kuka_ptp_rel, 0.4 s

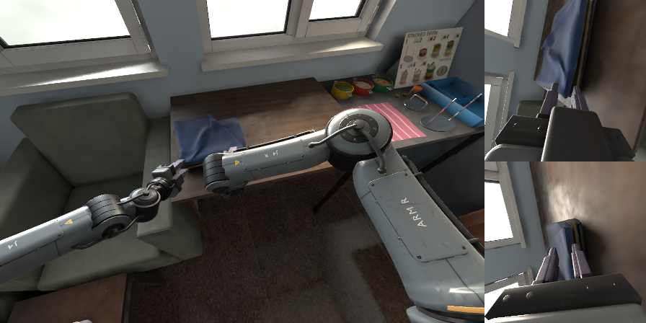R joints 99 12 -116 95 -83 -53 99, 636 -122 858, 83 -29 -47, -49 -1 -87, 28. L joints 98 40 -122 107 -4 -33 31, 636 77 858, 78 -43 -45, -50 0 -86, 28. Torso joints 259. Base. Head -18 54. Camera 230 -23 1382, 56 -18 -81, -31 -95 0

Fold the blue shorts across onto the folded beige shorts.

R: PTP_REL {A1 10.05, A2 -6.10, A3 -8.01, A4 6.80, A5 -0.87, A6 9.81, A7 12.15}
L: PTP_REL {A1 3.08, A2 4.85, A3 0.70, A4 6.75, A5 -3.22, A6 -1.37, A7 0.75}
